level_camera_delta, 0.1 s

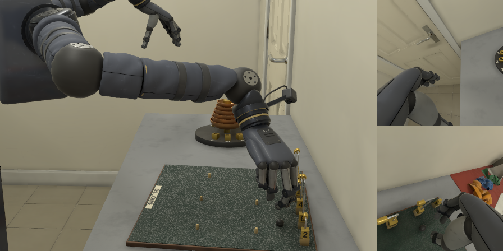R 166 420 938, 1 100 0, 46 0 -89, 23, tips 15 28 124, 24 66 125, 6 65 125, -10 40 66, -22 39 60. L -85 244 1726, 0 100 0, -88 0 -47, 96, tips 15 12 123, 21 -106 124, 4 -106 125, -13 -107 122, -28 -104 102. Base. Camera 491, 0 29 96, 100 0 0

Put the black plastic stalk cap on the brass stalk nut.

R502504501500500500501t500500500i500499500m500501500r500500500l501500499 L500500500 B500500500
